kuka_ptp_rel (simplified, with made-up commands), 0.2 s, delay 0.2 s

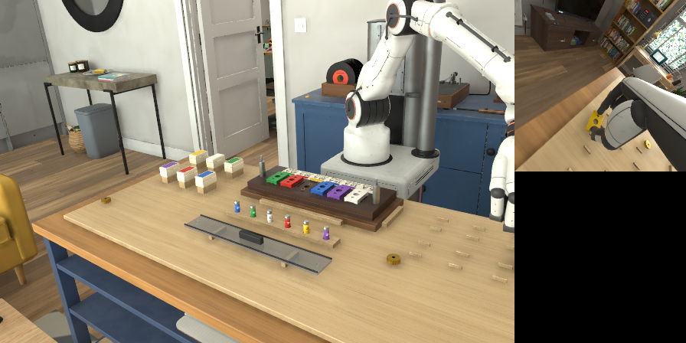R joints -54 30 83 -45 47 44, 539 550 898, 0 0 -100, 95 30 0, 19, tips 22 40 175, 22 96 177, 9 63 90, -15 61 80, -31 60 73. Torso joints 407. Base. Camera 1372 619 1358, -71 -60 -37, -62 78 -7

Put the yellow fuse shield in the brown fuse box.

PTP_REL {A1 2.09, A2 -6.02, A3 6.17, A4 0.14, A5 -0.25, A6 -0.24}
GRIP(3.6)
